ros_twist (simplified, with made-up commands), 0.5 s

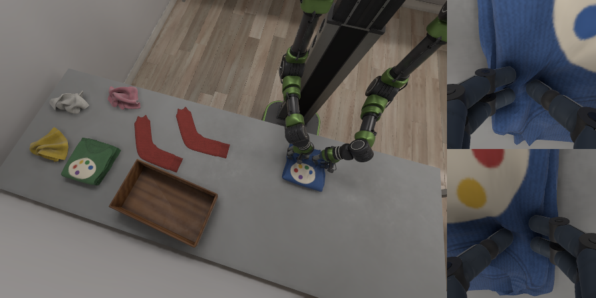R 471 -61 805, 6 0 -100, 0 -100 0, 16, tips 0 -17 145, 12 16 147, -12 16 146. L 470 67 806, 6 0 -100, 0 -100 0, 10, tips 0 13 145, 12 -14 146, -12 -13 146. Base. Camera 894 -329 1835, -33 -9 -94, -29 96 1

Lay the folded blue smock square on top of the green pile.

right_twist: {linear: {x: -0.062, y: 0.001, z: 0.000}, angular: {x: 0.00, y: 0.00, z: 0.00}}
right_gripper: {position: 0.018}
right_thumb: {thumb_x: 0.000, thumb_y: -0.002, thumb_z: 0.001}
right_index: {index_x: 0.000, index_y: 0.000, index_z: 0.000}
right_middle: {middle_x: 0.000, middle_y: 0.003, middle_z: 0.000}
left_twist: {linear: {x: -0.063, y: -0.001, z: 0.000}, angular: {x: 0.00, y: 0.00, z: 0.00}}
left_gripper: {position: 0.012}
left_thumb: {thumb_x: 0.000, thumb_y: 0.000, thumb_z: 0.000}
left_index: {index_x: 0.000, index_y: 0.000, index_z: 0.000}
left_middle: {middle_x: 0.000, middle_y: 0.000, middle_z: 0.000}
cmd_vel: {linear: {x: 0.000, y: 0.000}, angular: {z: 0.000}}
